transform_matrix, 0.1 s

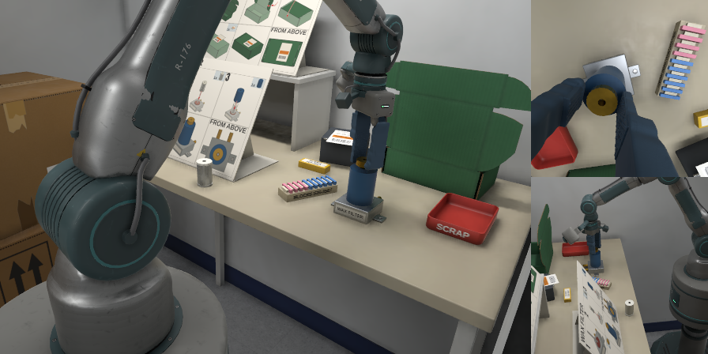R 576 -92 123, -1 0 -100, 54 84 -1, 42. Camera -201 -416 432, 74 54 -41, 60 -80 3
matrix: -0.842 0.540 -0.012 0.576 0.540 0.842 -0.003 -0.092 0.008 -0.009 -1.000 0.123; gripper: 0.042

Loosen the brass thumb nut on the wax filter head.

matrix: -0.444 0.896 -0.009 0.582 0.896 0.444 -0.004 -0.100 0.000 -0.010 -1.000 0.122
